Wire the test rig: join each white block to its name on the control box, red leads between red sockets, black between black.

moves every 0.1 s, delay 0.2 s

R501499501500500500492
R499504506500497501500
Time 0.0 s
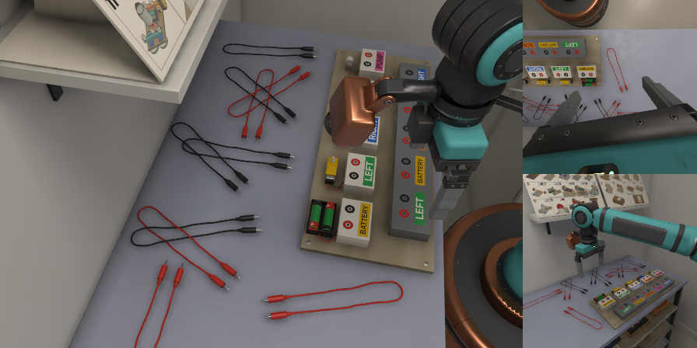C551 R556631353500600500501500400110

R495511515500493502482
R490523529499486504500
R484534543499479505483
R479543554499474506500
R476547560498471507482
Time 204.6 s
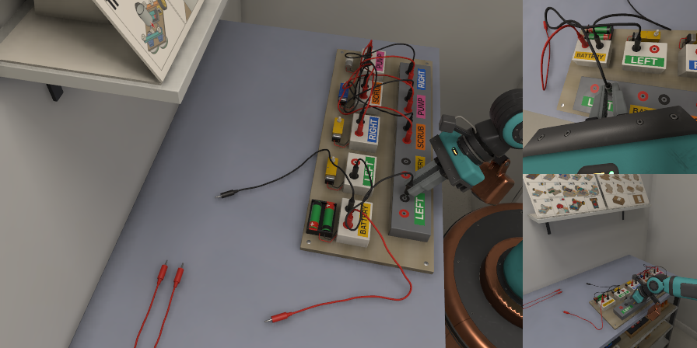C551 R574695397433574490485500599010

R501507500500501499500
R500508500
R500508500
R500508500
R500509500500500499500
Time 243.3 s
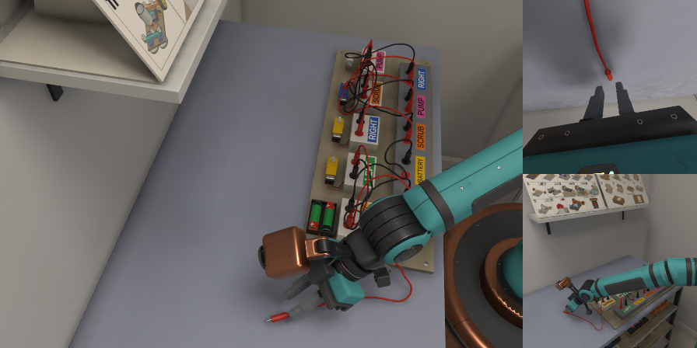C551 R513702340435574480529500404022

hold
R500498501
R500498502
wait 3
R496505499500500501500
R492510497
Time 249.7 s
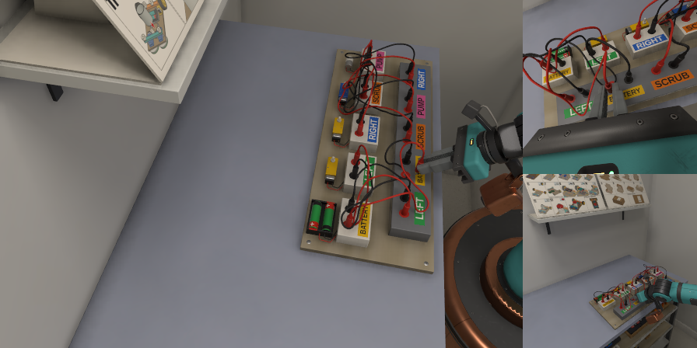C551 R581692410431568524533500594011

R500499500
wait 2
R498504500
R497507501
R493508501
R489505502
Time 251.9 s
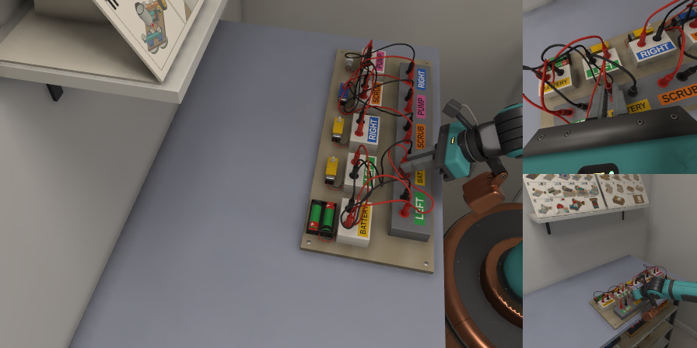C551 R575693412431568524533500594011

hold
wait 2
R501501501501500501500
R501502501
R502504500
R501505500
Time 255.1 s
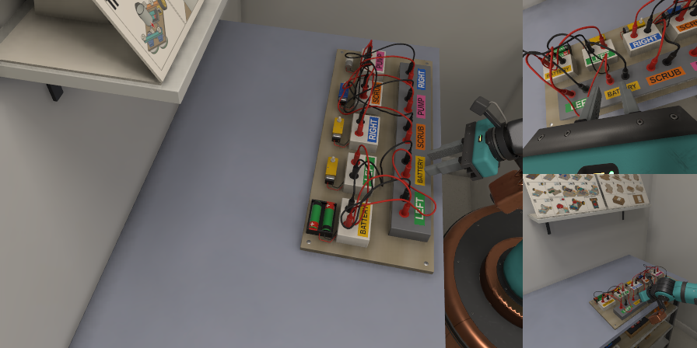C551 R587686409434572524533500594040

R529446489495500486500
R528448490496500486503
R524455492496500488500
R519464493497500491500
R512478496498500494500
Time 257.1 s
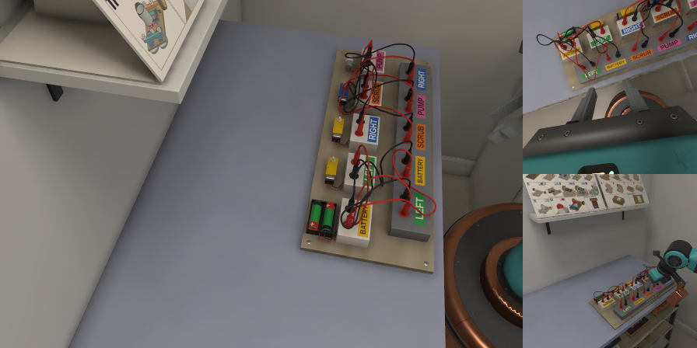C551 R603657403455588516533500594050

done
